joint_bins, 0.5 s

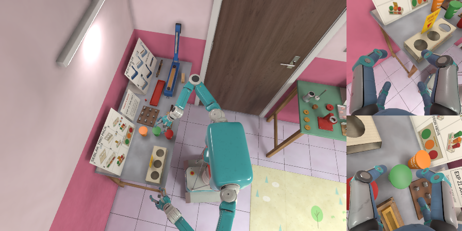R joints 65 84 -56 135 60 -64 150, 469 -272 126, 62 16 -77, 26 -97 1, 91, tips 0 -52 123, 39 0 123, 0 53 123, -94 0 110. L joints 82 91 -79 123 -78 32 -49, 480 241 158, 46 -58 -67, -25 -81 52, 90, tips 0 52 123, 51 0 123, 0 -52 123, -52 0 123. Torso joints 351. Base. Camera 398 407 1625, -2 -46 -89, -100 3 1

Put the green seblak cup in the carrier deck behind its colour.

118 107 111 110 98 137 132 185 128 128 128 128 128 128 128 128 128 128 128 128 129 128 128 128 129 129 128 183 128 128 128 128 128 128 128 128 128 128 128 128 127 128 128 128
